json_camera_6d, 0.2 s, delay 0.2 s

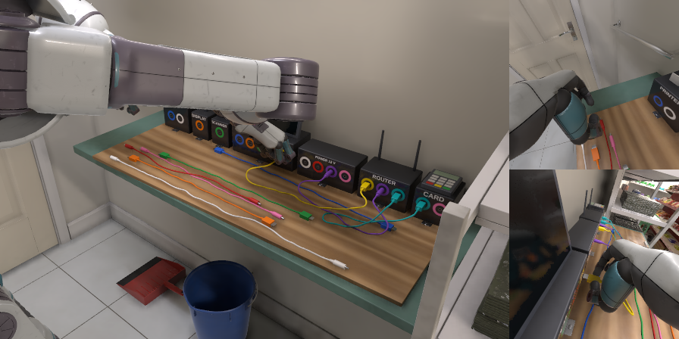R 68 -23 1371, 24 71 66, 74 30 -60, 2, tips 25 42 132, 28 73 135, 8 56 78. L -403 -181 1456, 15 70 69, 83 30 -48, 11, tips 24 -36 133, 26 -81 135, 8 -54 93. Base. Camera 730, 0 -86 -51
{"right": {"position": [0.068, -0.023, 1.371], "rotation": [0.624, -0.639, 0.450, 0.742, 0.305, -0.597], "gripper": 0.002, "thumb": [0.025, 0.042, 0.132], "index": [0.028, 0.073, 0.135], "middle": [0.008, 0.056, 0.078]}, "left": {"position": [-0.403, -0.181, 1.456], "rotation": [0.544, -0.645, 0.537, 0.826, 0.298, -0.479], "gripper": 0.011, "thumb": [0.024, -0.036, 0.133], "index": [0.026, -0.081, 0.135], "middle": [0.008, -0.054, 0.093]}, "base": [0.000, 0.000, 0.000]}

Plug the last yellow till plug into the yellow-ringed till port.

{"right": {"position": [0.069, -0.024, 1.372], "rotation": [0.619, -0.644, 0.450, 0.749, 0.311, -0.586], "gripper": 0.000, "thumb": [0.026, 0.050, 0.130], "index": [0.029, 0.064, 0.130], "middle": [0.008, 0.057, 0.077]}, "left": {"position": [-0.403, -0.181, 1.456], "rotation": [0.544, -0.645, 0.537, 0.826, 0.298, -0.479], "gripper": 0.011, "thumb": [0.024, -0.036, 0.133], "index": [0.026, -0.081, 0.135], "middle": [0.008, -0.054, 0.093]}, "base": [0.000, 0.000, 0.000]}
